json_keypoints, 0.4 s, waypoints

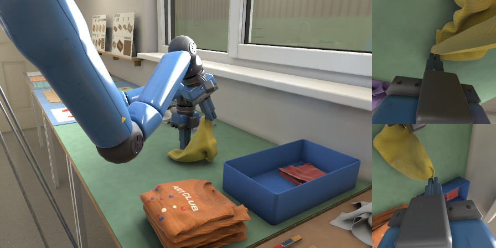R 571 5 947, 45 -1 -89, 89 0 45, 2. L 572 157 794, -4 -1 -100, -99 -15 4, 2. Base. Camera 41 -688 1209, 51 80 -32, 84 -54 0
{"right": {"points": [516.6, 5.9, 1053.8, 561.2, 5.2, 941.9, 580.7, 5.2, 951.8]}, "left": {"points": [576.6, 157.7, 913.6, 561.2, 155.3, 794.1, 583.2, 158.7, 793.2]}, "base": [0.0, 0.0, 0.000]}

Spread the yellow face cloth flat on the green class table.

{"right": {"points": [517.0, 1.5, 1058.5, 564.1, 1.7, 947.6, 582.4, 1.7, 957.3]}, "left": {"points": [566.9, 162.6, 938.6, 562.5, 161.2, 818.2, 583.8, 164.0, 819.3]}, "base": [0.1, 0.2, 0.001]}
